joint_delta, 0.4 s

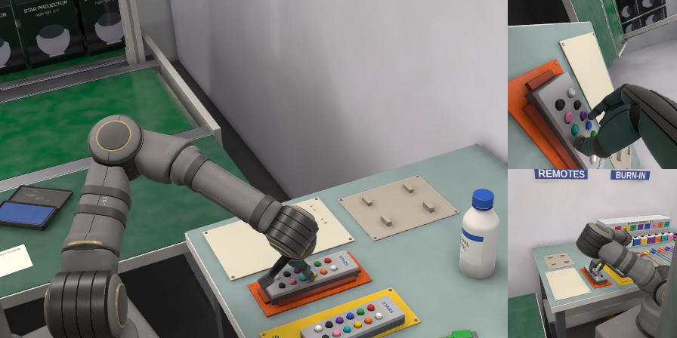R joints 124 -60 90 126 101 96 -158, 440 0 35, 38 -6 -92, 17 98 0, 18, tips 11 19 104, 12 61 105, 5 37 62. Torso joints 495. Base. Camera -159 -921 965, 41 73 -55, 84 -53 -8

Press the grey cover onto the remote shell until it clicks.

R509494522500510491491507t504493501i502503501m499500500 T499 B500500500
